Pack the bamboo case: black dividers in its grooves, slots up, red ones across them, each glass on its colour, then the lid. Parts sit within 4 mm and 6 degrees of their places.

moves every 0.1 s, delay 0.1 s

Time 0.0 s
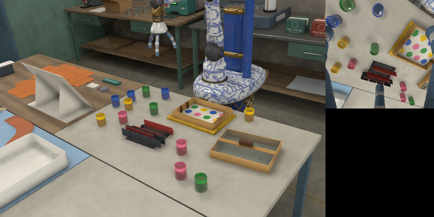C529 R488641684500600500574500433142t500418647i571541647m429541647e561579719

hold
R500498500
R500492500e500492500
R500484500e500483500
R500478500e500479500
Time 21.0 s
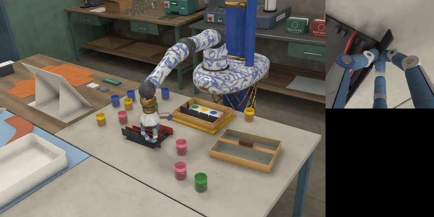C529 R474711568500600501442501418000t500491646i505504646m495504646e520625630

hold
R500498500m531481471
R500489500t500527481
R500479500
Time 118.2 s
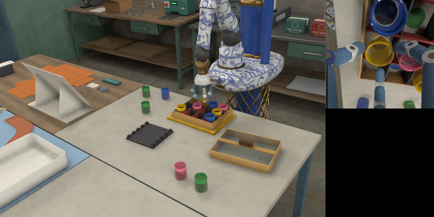C529 R542700647501600500415501447054t500465646i530517646m470518646e562563675

R500488500
Rt500499500
hold
hold
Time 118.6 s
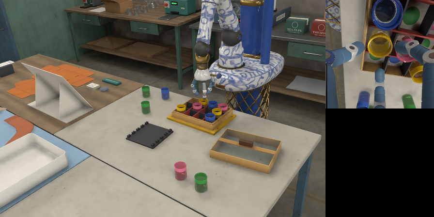C529 R542696647501600501415501447055t500464646i530518646m469518646e564561677

hold
B502504500
B506515500
B512528500
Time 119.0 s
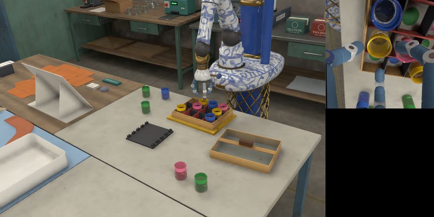C529 R542696646501600500415501447055t500464646i530518646m469518646e564561677

B516539500
B520547500
B522552500
B522554500
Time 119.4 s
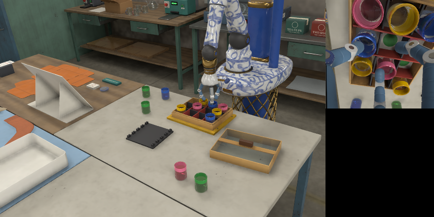C529 R551696628501600500415501447055t500464646i530518646m469518646e571561661

B521552500
B519546500
B516537500
B511526500
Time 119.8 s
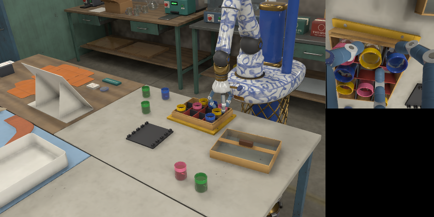C529 R562696604501600501415501447055t500464646i530518646m469518646e584561635

B506513500
hold
hold
hold
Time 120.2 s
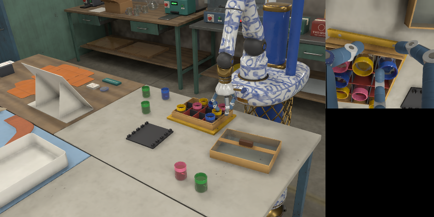C529 R563696601501600501415501447055t500464646i530518646m469518646e585561631

hold
R498498487499504499500t500502500i498499500m503499500
R496497473497509498500t500508500i493496500m507496500
R494498461496512498500t500511500i491494500m510494500
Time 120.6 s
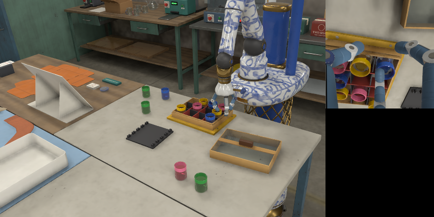C529 R562695596502600499412501453050t500467646i529517646m472517646e584562630

R491498454495514498500t500511500i491494500m510494500
R490498451495515498500t500511500i490495500m509494500
R489499450494516498500t500502499i496498499m504498498
R488500450494516498500t500509496i488493494m512493494
